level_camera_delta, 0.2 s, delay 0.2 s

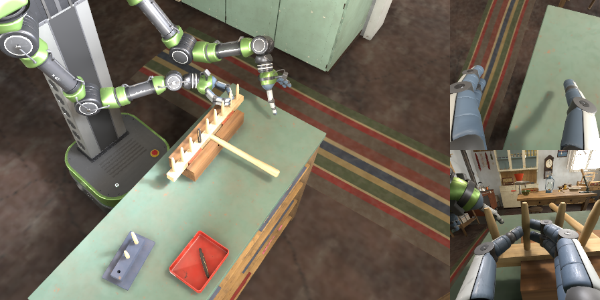R 36 1285 1102, 81 8 -58, -58 -4 -81, 6, tips 0 -10 144, 12 14 146, -12 13 146. L 249 1336 1153, 51 85 -14, -39 8 -92, 126, tips 0 75 145, 12 -74 147, -12 -74 147. Base. Camera 1406, 1 83 56, 100 -1 0

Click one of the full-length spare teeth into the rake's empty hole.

R499516499500500500494t500530483i500471483m500467479 L500500500 B500500500
